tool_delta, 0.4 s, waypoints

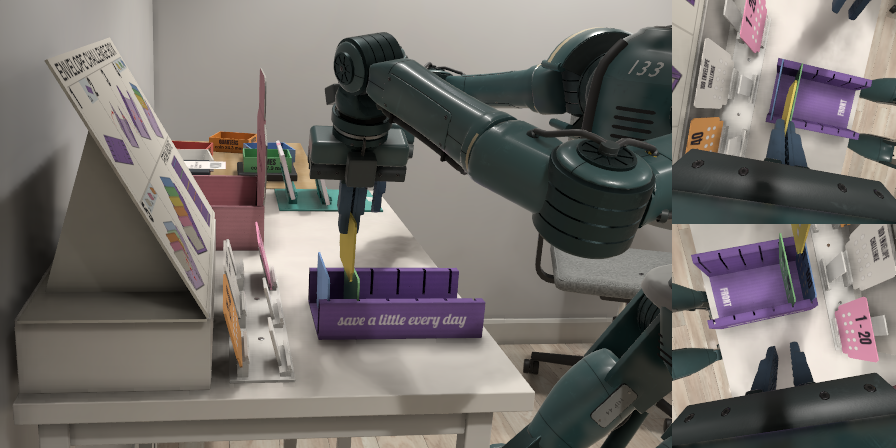R 58 284 1145, -8 94 -34, -98 -13 -12, 18. L 27 260 945, -5 95 32, 99 2 12, 2. Base. Camera 414, 1 27 96, 100 -4 0

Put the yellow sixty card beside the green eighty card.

R470491482497503499500 L553555524498500500498 B500500500
